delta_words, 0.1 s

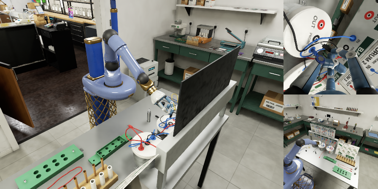R 172 604 809, 63 58 -51, 39 -81 -44, 13, tips 0 28 103, 7 5 144, -7 4 144. Base. Camera 794, 1 51 86, 100 -2 0

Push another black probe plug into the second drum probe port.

R down 7 tipaway 0 close 13t500500500i492499496m508500496 B500500500
